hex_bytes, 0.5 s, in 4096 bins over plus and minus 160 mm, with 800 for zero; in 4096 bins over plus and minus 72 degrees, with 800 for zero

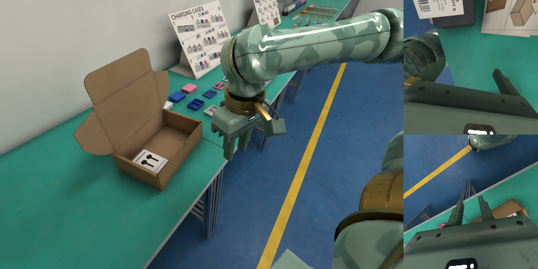R 76 326 288, 1 100 -1, -79 0 -61, 34. L -301 305 29, -5 100 -2, -55 -1 84, 110. Base. Camera 466, 0 69 72, 100 0 0

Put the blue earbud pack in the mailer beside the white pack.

8018047FE800800800B10E356C3857806837822000800800800
